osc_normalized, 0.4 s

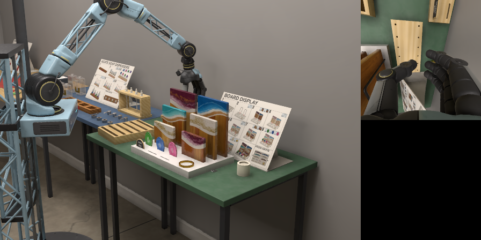R 773 312 199, 15 10 -98, 81 56 18, 18, tips 0 -22 176, 30 20 178, 0 20 178, -30 20 178. Base. Camera 459 -2060 812, 10 95 -29, 99 -10 0

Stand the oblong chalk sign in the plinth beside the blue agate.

[-0.036, 0.226, -0.097, 0.000, 0.000, 0.000, 0.77, 0.000, 0.000, 0.000, 0.000, 0.000, 0.000, 0.000, 0.000, 0.000, 0.000, 0.000, 0.000, 0.000, 0.000, 0.000]
